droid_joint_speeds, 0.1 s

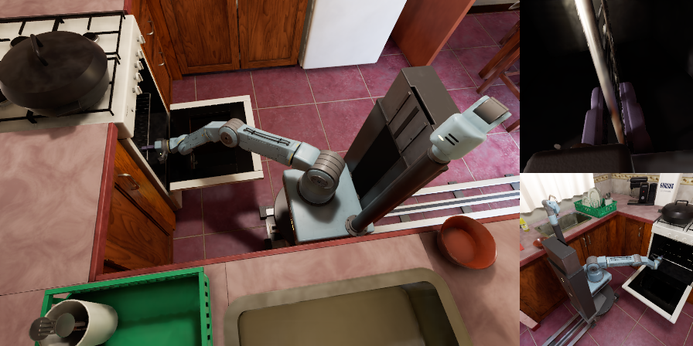R joints 39 92 20 45 111 54 -86, 815 -348 489, 100 -1 0, 0 0 -100, 13. Torso joints 223. Camera 394 437 1626, -9 -45 -89, -99 15 2

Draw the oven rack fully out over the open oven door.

[0.00, 0.00, 0.00, 0.00, 0.00, 0.00, 0.00, 1.00, 0.000]
